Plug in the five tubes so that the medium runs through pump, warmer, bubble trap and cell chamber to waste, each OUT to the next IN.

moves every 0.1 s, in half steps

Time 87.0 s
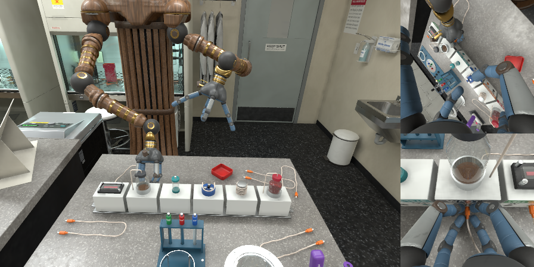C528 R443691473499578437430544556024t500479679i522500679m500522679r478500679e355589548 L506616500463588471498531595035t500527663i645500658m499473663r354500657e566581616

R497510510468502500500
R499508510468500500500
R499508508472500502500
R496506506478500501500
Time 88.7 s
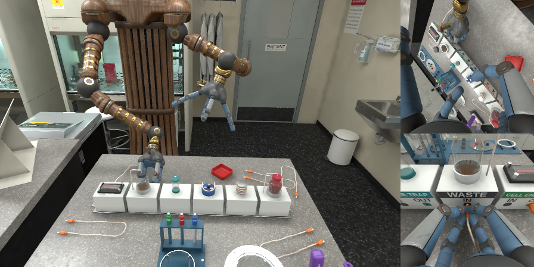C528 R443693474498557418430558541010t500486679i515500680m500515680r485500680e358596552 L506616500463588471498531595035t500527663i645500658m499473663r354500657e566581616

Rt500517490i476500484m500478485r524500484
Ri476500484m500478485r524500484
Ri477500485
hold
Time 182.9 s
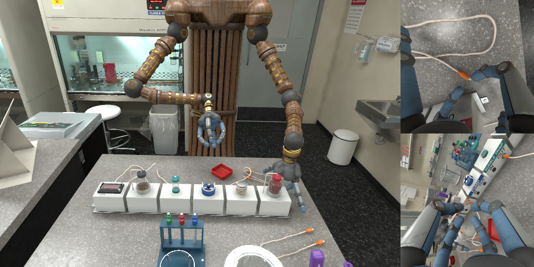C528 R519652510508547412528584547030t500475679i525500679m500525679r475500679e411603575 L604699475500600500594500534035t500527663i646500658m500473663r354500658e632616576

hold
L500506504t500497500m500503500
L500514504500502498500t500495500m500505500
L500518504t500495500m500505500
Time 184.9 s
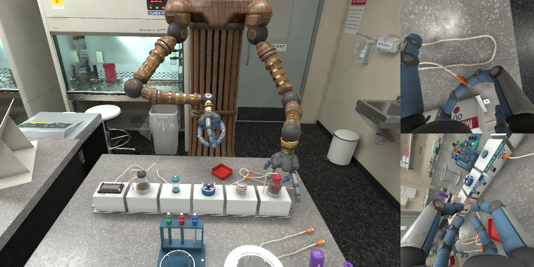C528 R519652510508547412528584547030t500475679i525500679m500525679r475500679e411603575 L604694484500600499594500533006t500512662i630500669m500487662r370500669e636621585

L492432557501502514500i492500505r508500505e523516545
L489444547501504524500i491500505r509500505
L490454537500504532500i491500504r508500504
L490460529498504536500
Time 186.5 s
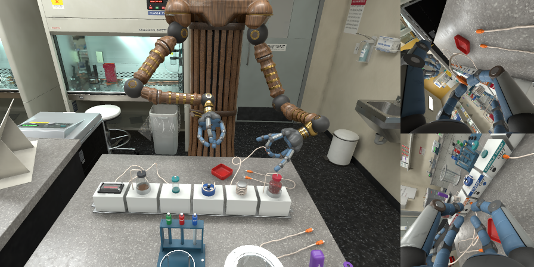C528 R519652510508547412528584547030t500475679i525500679m500525679r475500679e411603575 L587662504415552493551584518006t500512662i616500677m500487662r384500677e632636612

R502498504 L477480509494502534500
R516494507500498496500 L474478508494502534500
R535490510497492490500 L472478508494502534500
R551486513497486484500 L468480508494502536500
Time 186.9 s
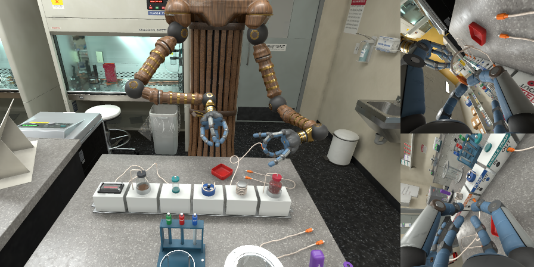C528 R524651511512546412530583547030t500475679i525500679m500525679r475500679e412604575 L582657505405531492530594514006t500512662i616500677m500487662r384500677e627638613

R561484516497480480500 L468480506494500536500
R563484518497476476500 L466478506494500534500
R561484516496476474500 L466476506494500532500
R559486516496474474500 L466478506494500528500
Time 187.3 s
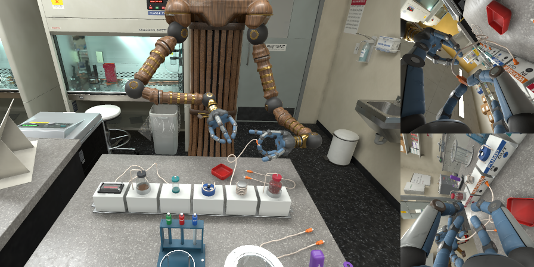C528 R538647514533540414536579551030t500475679i525500679m500525679r475500679e412604575 L575652506400505492504599509006t500512662i616500677m500487662r384500677e622640614

R559486516496474474500 L468480506495500522500
R559484516499474476500 L474482506497500516500
R559484514499476478500 L480486505497500512500
R555486513499482482500 L490490505
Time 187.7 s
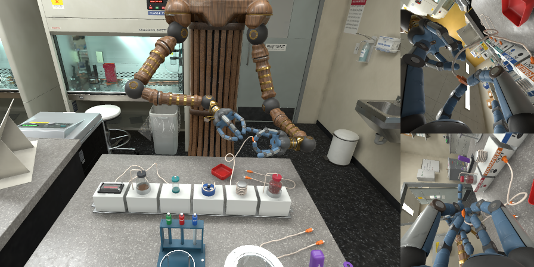C528 R554644518556531423540572557030t500475679i525500679m500525679r475500679e412604575 L569647507401491492490599506006t500512662i616500677m500487662r384500677e618642614

R545490511499486488500 L496496504500500502500e508498498
R527494508500492494500
hold
hold
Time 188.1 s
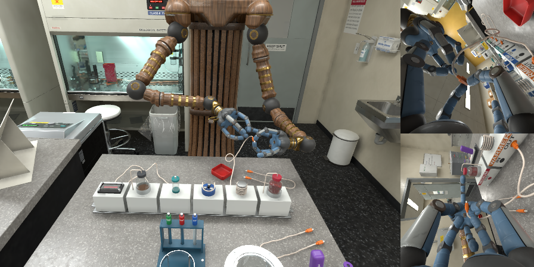C528 R559643519560528425540570559030t500475679i525500679m500525679r475500679e414606575 L569647507401490492490599506006t500512662i616500677m500487662r384500677e618642615

R496498502
hold
hold
L498498502
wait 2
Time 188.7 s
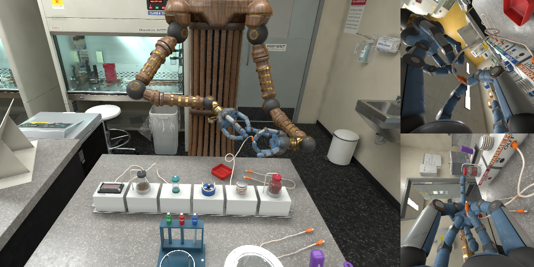C528 R559643519560528425540570559030t500475679i525500679m500525679r475500679e414606575 L569647507401490492490599506006t500512662i616500677m500487662r384500677e618642615

B500496500
B500484500
B499469500
B499456500
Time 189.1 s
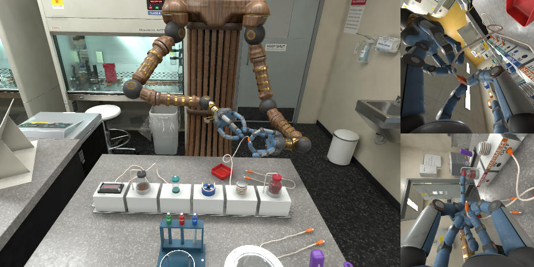C528 R551643519560529425539571559030t500475679i525500679m500525679r475500679e407606575 L561648507401490492490599506006t500512662i616500677m500487662r384500677e611642615

L484496505 B500449500
B500448500
B499455500
B499468500
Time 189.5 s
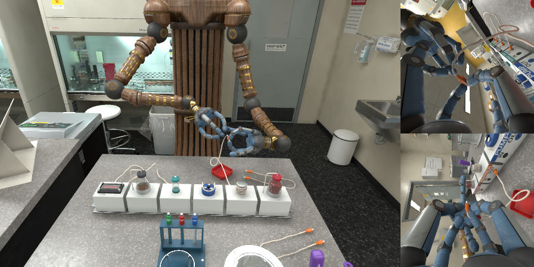C528 R527642520561528425540570559030t500475679i525500679m500525679r475500679e385605576 L536647508401491492490599506006t500512662i616500677m500487662r384500677e589642616

B500484500
hold
hold
hold
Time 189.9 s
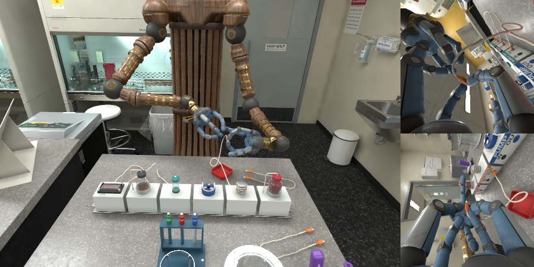C528 R528643520560528426539571559030t500475679i525500679m500525679r475500679e382606576 L537647508401490492490599506006t500512662i616500677m500487662r384500677e586642616

hold
hold
hold
hold
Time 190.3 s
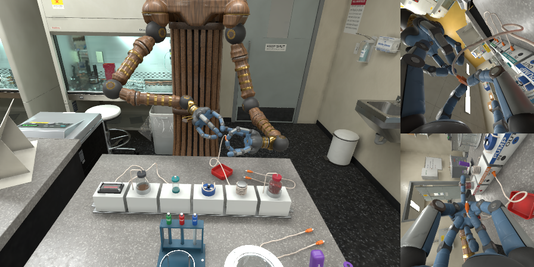C528 R526643520560528425540570559030t500475679i525500679m500525679r475500679e381606576 L535647508401491492490599506006t500512662i616500677m500487662r384500677e585642616

hold
hold
hold
R514504493
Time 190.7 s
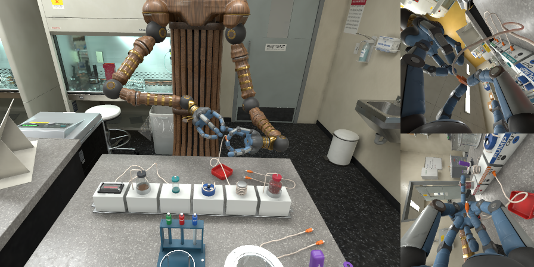C528 R527643520560528425540570559030t500475679i525500679m500525679r475500679e381606576 L536647508401490492490599506006t500512662i616500677m500487662r384500677e585642616

R527508484
R531508482 Lm498512491
R527508484
R519506489
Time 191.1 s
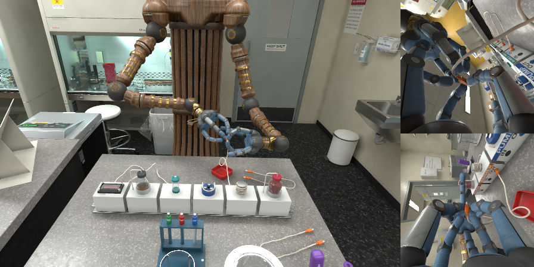C528 R533645516560528425540570559030t500475679i525500679m500525679r475500679e388607573 L536647508401490492490599506006t500512662i616500677m500487662r384500677e585642616

R512504493
R506500500
hold
hold
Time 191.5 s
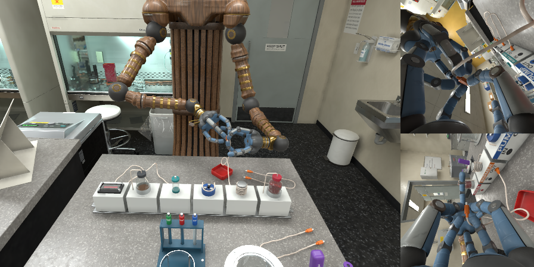C528 R535646515560528425540570559030t500475679i525500679m500525679r475500679e390608573 L536647508401490492490599506006t500512662i616500677m500487662r384500677e585642616

hold
hold
Rm500500501
R496498502
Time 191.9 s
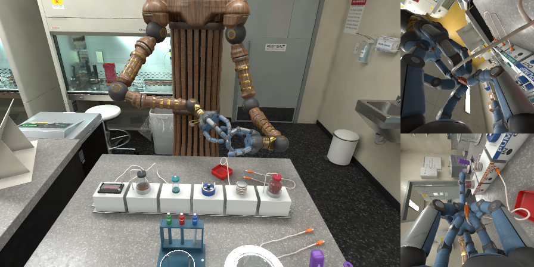C528 R535646515560528425540570559030t500475679i525500679m500525679r475500679e390608573 L536647508401490492490599506006t500512662i616500677m500487662r384500677e585642616

hold
hold
hold
Rm500500499
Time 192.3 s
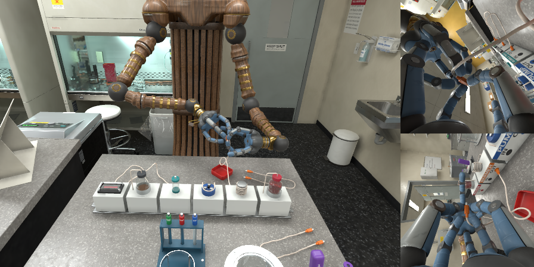C528 R534645515560528425540570559030t500475679i525500679m500525680r475500679e390608573 L536647508401490492490599506006t500512662i616500677m499487662r384500677e585642616

hold
hold
hold
R500500502499502488500t500505500i495500500m500496500r505500500
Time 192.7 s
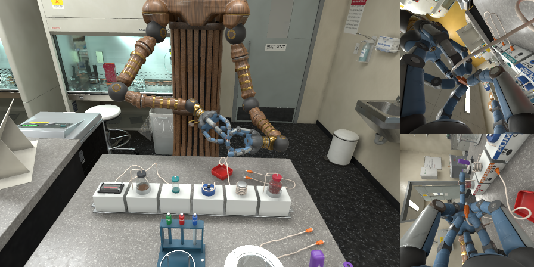C528 R535645515561527425541570559030t500475679i525500679m500525679r475500679e390608573 L536647508401490492490599506006t500512662i616500677m499487662r384500677e585642616

R502500504499506478500
R500500506497506478500t500505500i495500500m500496500r505500500
R500500504497504484500t500505500i494500500m500495500r505500500
Rt500505500i495500500m500495500r505500500
